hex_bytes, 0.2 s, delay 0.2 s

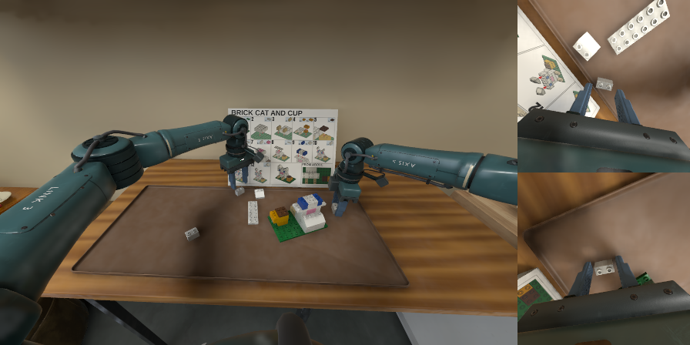R 260 420 404, 1 100 0, -15 0 -99, 42. L -71 387 494, -1 100 0, -73 -1 -69, 42. Base. Camera 442, 0 57 82, 100 0 0

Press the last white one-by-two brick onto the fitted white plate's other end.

8018017F9800800800FFF8008008008008008009D6800800800
